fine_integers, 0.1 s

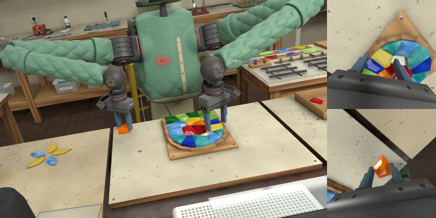R 507 -265 825, 0 0 -100, -63 -78 0, 43. L 644 77 843, 0 0 -100, 48 -88 0, 70. Camera 1546 -165 1371, -90 6 -43, 13 98 -13
50734,-26504,82540,29597,-10517,-26,4349,64388,7684,84348,30415,7715,51,6976

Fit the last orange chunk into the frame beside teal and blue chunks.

50843,-26403,84768,29598,-10517,-54,3358,64508,7786,85703,30444,7723,-99,6976
